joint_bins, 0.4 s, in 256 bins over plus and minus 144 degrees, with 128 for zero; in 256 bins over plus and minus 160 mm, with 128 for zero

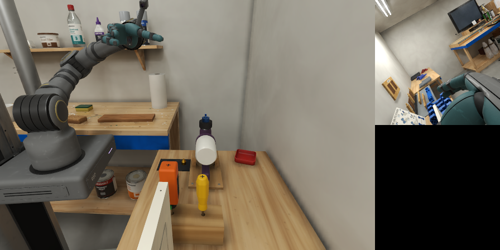R joints 85 -69 59 120 -13 54 148, 372 -117 508, 67 -72 -20, -73 -68 1, 81, tips 13 -10 103, 18 89 104, 3 90 105. Torso joints 564. Base. Camera 445 -524 486, 4 92 -38, 100 -6 -2

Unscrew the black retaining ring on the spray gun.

128 128 127 129 128 128 128 255 128 128 128 128 128 128 128 128 128 128 177 154 121
